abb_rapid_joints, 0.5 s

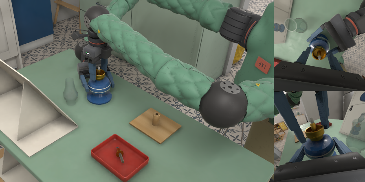R joints 107 81 -122 112 -3 44 -101, 673 -363 56, 24 96 -18, 97 -24 0, 88. L joints 96 -8 -85 78 95 -95 -160, 672 -371 112, 0 0 -100, -91 -41 0, 58. Torso joints 448. Camera 1161 485 761, -50 -63 -59, -81 58 6
T_ROB_R: MoveAbsJ [107.1,81.2,-122.0,112.4,-3.0,44.2,-101.4], vmax, fine, tool0;
T_ROB_R: g_MoveTo 87.5;
T_ROB_L: MoveAbsJ [96.3,-8.2,-85.1,77.8,95.1,-94.9,-159.6], vmax, fine, tool0;
T_ROB_L: g_MoveTo 58.3;
Set_torso [448.3];

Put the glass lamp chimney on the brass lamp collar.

T_ROB_R: MoveAbsJ [107.0,81.1,-122.1,112.3,-2.9,44.4,-101.5], vmax, fine, tool0;
T_ROB_R: g_MoveTo 74.0;
T_ROB_L: MoveAbsJ [98.3,-8.4,-84.3,76.5,96.5,-95.7,-154.1], vmax, fine, tool0;
T_ROB_L: g_MoveTo 61.1;
Set_torso [449.9];
